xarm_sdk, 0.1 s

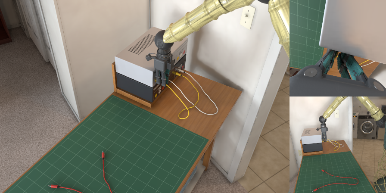R 695 -562 176, 0 0 -100, -42 -91 0, 11. Camera 599 560 1105, 12 -73 -68, -99 -16 0
arm.set_servo_cartesian([694.9, -562.3, 175.7, 179.9, 0.1, -24.5])
arm.set_gripper_position(80)

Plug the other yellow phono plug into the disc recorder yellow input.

arm.set_servo_cartesian([695.7, -561.7, 177.1, 179.9, 0.0, -24.5])
arm.set_gripper_position(172)
